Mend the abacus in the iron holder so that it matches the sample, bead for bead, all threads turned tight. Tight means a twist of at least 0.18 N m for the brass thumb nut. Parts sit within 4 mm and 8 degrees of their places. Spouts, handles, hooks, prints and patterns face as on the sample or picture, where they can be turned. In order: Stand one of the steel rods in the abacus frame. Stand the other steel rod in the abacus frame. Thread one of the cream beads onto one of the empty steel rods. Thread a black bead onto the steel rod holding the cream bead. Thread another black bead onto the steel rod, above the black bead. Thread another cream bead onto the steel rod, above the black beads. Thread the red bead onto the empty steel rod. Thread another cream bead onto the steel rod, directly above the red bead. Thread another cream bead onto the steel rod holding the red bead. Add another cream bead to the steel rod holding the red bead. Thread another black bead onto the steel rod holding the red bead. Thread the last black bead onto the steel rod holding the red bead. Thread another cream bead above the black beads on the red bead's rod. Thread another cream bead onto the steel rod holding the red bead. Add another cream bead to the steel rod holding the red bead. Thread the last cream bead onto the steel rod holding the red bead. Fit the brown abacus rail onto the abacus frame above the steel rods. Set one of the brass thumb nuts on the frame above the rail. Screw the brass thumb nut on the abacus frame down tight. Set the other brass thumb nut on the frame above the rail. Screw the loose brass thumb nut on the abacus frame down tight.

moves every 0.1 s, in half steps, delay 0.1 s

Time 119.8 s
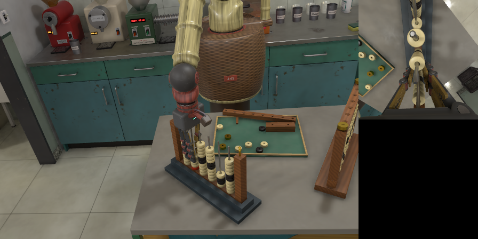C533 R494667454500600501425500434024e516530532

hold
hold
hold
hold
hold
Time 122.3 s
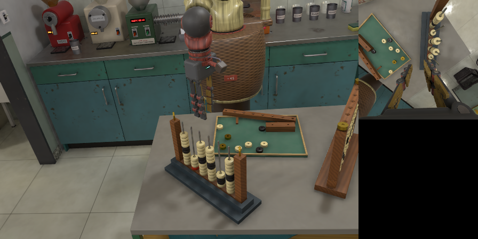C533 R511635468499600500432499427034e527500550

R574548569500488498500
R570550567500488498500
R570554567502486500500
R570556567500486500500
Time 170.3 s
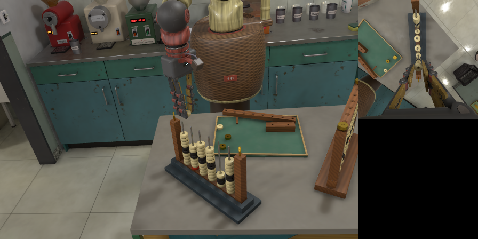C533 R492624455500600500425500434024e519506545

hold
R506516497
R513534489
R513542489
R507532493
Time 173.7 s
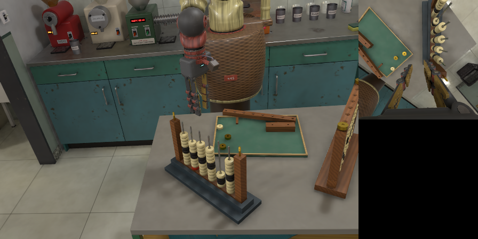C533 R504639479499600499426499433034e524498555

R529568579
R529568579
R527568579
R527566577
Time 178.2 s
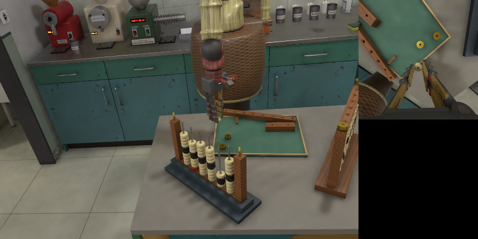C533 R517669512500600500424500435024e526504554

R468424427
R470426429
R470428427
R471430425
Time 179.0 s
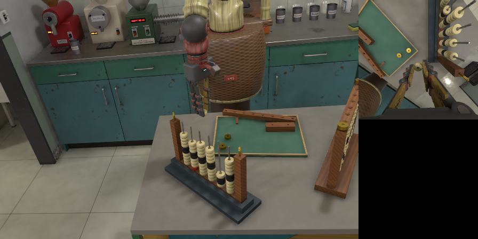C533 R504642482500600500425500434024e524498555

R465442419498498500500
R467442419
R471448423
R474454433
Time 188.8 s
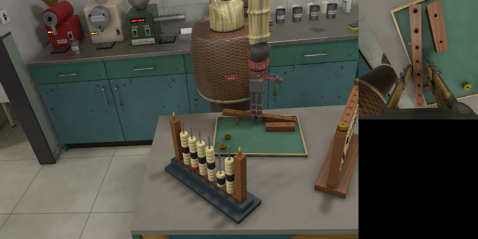C533 R562686531500600500460500409036e559514549

hold
hold
hold
hold
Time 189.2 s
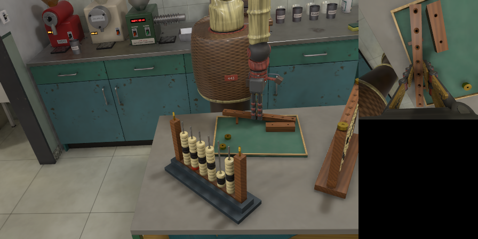C533 R562686531500600500460500409025e559514549

hold
hold
R495468493
R487438483500502500500
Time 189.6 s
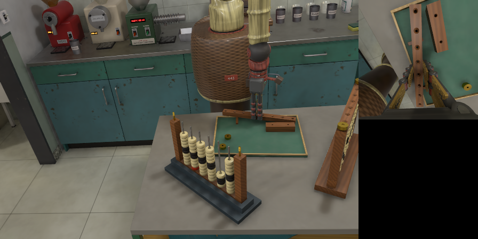C533 R562685531500600500460500408025e558512550

R472424455500508500500
R456430436500512500500
R447438417500512500500
R446442413500512500500
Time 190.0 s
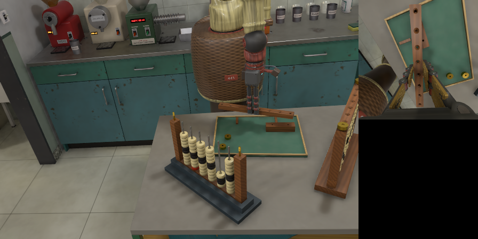C533 R554670519500600500454500411025e550502555

R448444413500512500500
R447440415500512502500
R447440417500512502500
R445440417498512502500
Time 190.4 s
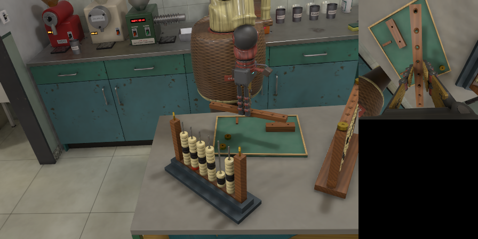C533 R543659500500600501446501416025e543499555

R445442417498512500500
R445442415498512500500
R447444415500514500500
R447444417500514500500
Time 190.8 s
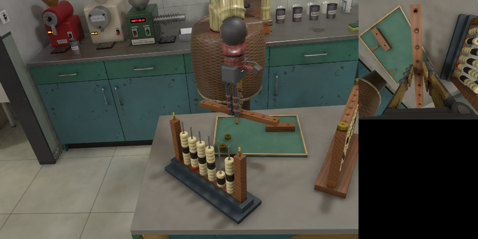C533 R531647483500600500438501421025e537499552

R447442415498512502500
R445440415498512502500
R447442417500512500500
R447442417500512500500
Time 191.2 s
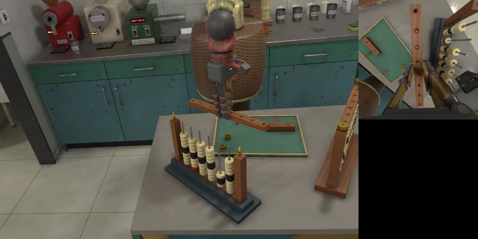C533 R520636465500600501431501427025e532502548

R451446421498512500500
R456450430498510502500
R466462449498508502500
R477472466
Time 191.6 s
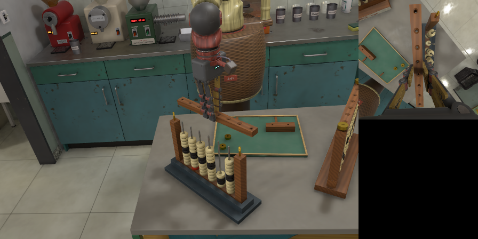C533 R511626450500600501426500433025e528507542

R489484485498502500500
hold
hold
hold
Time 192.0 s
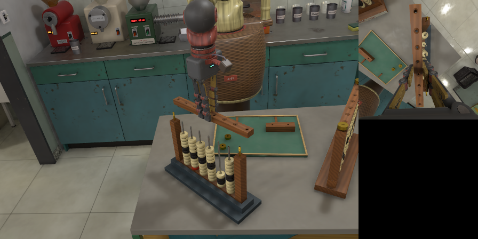C533 R509624448500600500426500433025e527508542

hold
hold
R487500489502502500500
R474502476502502502500
R470508473
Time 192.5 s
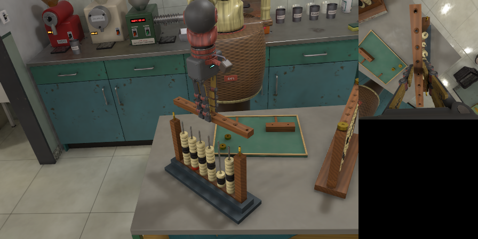C533 R508625446500600501425500434025e526511539

R478510482
R487512493
R496512500
hold
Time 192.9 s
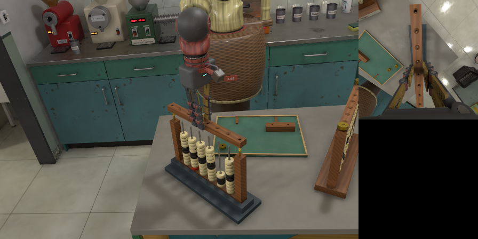C533 R503628442499600501425500434025e524515537

R502502504
hold
hold
hold
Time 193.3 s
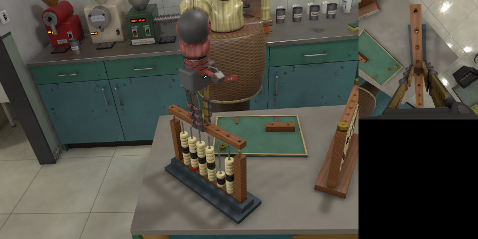C533 R503629442499600501425500434025e524515536

hold
R502500504
R502504504
R502508502
R500508502
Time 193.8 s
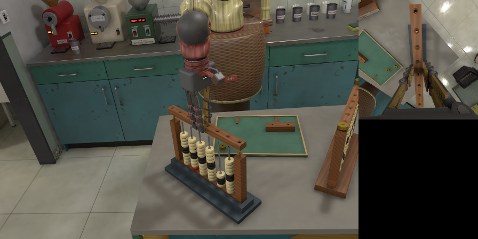C533 R503630442499600501425500434025e524515536

R500508502
R500506502500500500500
R500506504
R500506502
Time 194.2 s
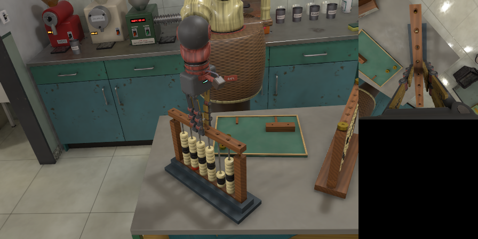C533 R503632442499600501425500434025e524517535

R502506502
R502506502
R500508502
R500508502
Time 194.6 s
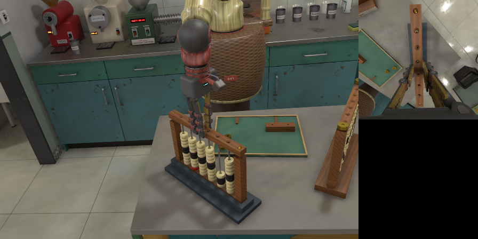C533 R503635442499600501425500434025e524518535

R500508502
R502506504
R502508504
R500506502
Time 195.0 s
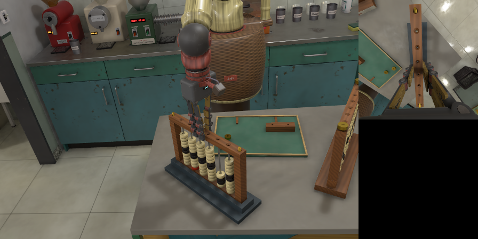C533 R503637442499600501425500434025e524519534

R500504502
hold
R500496502
hold
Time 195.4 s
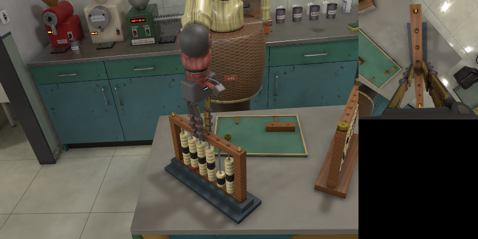C533 R503637442499600501425500434025e523520534

hold
hold
hold
hold
R502498504500500500510
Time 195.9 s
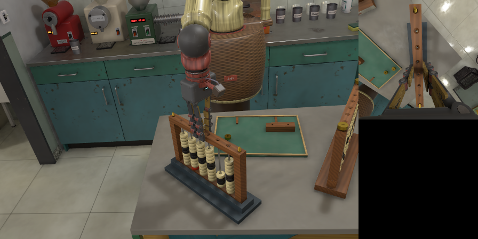C533 R503637442499600501425500434025e523520534

hold
hold
hold
hold
hold
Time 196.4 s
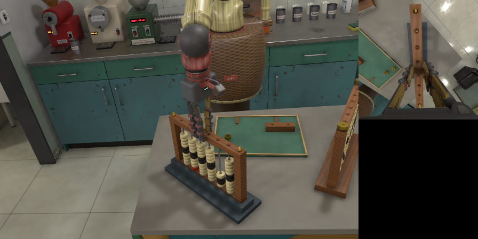C533 R503638442499600501425500434033e524520534

hold
hold
hold
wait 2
R500464502
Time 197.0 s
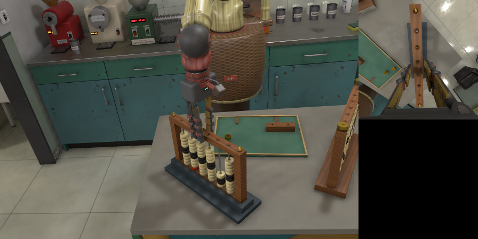C533 R503638442499600501425500434035e523520534

R503436508500498500500
R515438539498488500500
R527472577500476500500
R534510595500468500500
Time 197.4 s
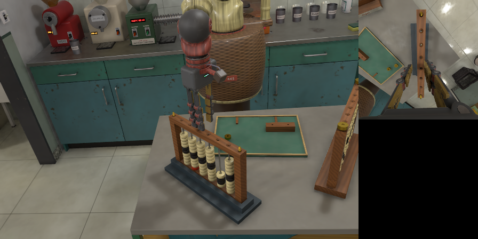C533 R506629449499600501431500428035e526509541

R536538596500464500500
R534562593502462500500
R531568585502462500500
R529572583500462498500
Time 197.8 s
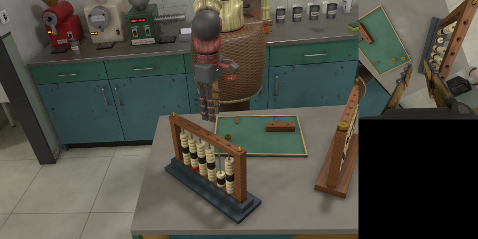C533 R514640468498600500452499412035e529503548

R529574583500464498500
R529578583500464498500
R527580579500464500500
R525582575500464500500
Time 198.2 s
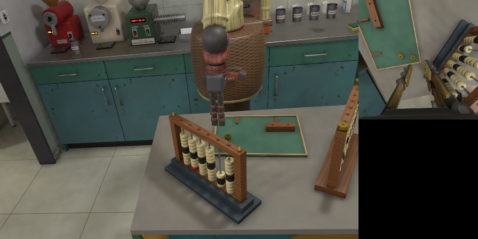C533 R519655482499600500474500403035e530503549

R526582573500464498500
R524578568500466498500
R521570560500470500500
R516554546500478500500
